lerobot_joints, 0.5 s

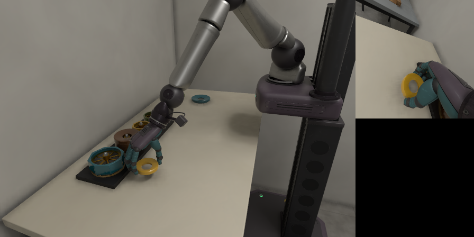R joints -46 54 4 89 48 0 -53, 446 470 44, 0 0 -100, 61 79 0, 69, tips 15 4 125, 21 87 125, 4 88 125, -12 83 122, -28 84 109. Torso joints 728. Base. Camera 111 988 490, 35 -83 -42, -93 -37 -5
{"j1.pos": -45.7, "j2.pos": 53.7, "j3.pos": 3.8, "j4.pos": 89.3, "j5.pos": 47.7, "j6.pos": 0.2, "j7.pos": -53.1, "grip.pos": 71, "thumb_x.pos": 15.5, "thumb_y.pos": 4.2, "thumb_z.pos": 125.0, "index_x.pos": 21.0, "index_y.pos": 87.2, "index_z.pos": 125.5, "middle_x.pos": 4.0, "middle_y.pos": 88.5, "middle_z.pos": 125.2, "ring_x.pos": -12.4, "ring_y.pos": 83.0, "ring_z.pos": 121.6, "little_x.pos": -27.5, "little_y.pos": 84.2, "little_z.pos": 109.2, "t1.pos": 728.3, "forward.pos": 0.0, "left.pos": 0.0, "turn_left.pos": 0.0}

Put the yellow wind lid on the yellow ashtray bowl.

{"j1.pos": -46.5, "j2.pos": 46.3, "j3.pos": -3.0, "j4.pos": 92.7, "j5.pos": 48.7, "j6.pos": 6.0, "j7.pos": -51.0, "grip.pos": 56, "thumb_x.pos": 16.2, "thumb_y.pos": 24.7, "thumb_z.pos": 124.1, "index_x.pos": 20.4, "index_y.pos": 74.5, "index_z.pos": 125.2, "middle_x.pos": 4.0, "middle_y.pos": 82.5, "middle_z.pos": 125.2, "ring_x.pos": -12.4, "ring_y.pos": 80.0, "ring_z.pos": 121.6, "little_x.pos": -27.5, "little_y.pos": 84.2, "little_z.pos": 109.2, "t1.pos": 728.3, "forward.pos": -0.1, "left.pos": 0.2, "turn_left.pos": 0.0}
